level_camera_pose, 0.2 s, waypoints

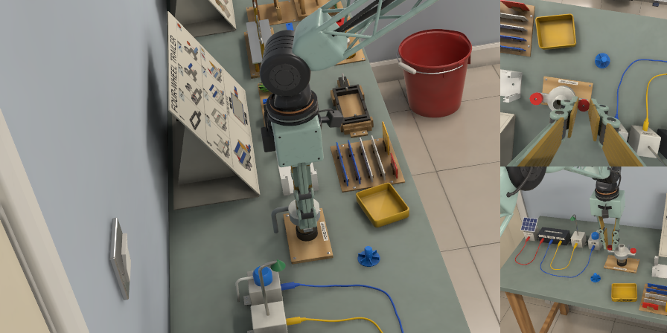R -40 1081 1193, 0 100 0, 9 0 -100, 23. Camera 1196, -9 62 78, 99 14 0
R490770548500600500509500400023

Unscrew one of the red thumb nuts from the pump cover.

R490770548500600500542500409000
